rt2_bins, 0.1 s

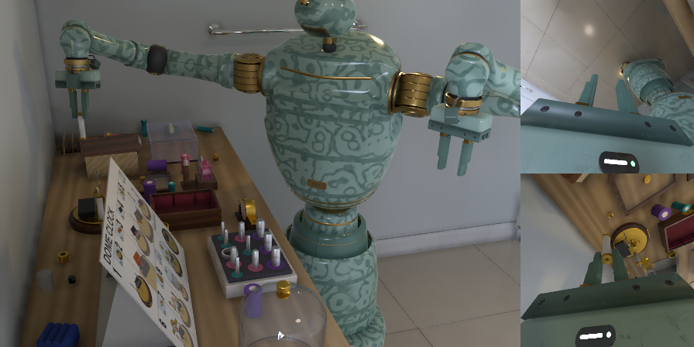R 432 -614 997, 15 6 -99, -36 93 0, 18. L 428 381 1035, 1 0 -100, -35 -94 0, 34. Base. Camera 1548 463 1493, -82 -38 -42, -43 90 1

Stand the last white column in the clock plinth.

0 138 143 124 128 128 151 255 128 128 128 128 128 128 177 128 128 128
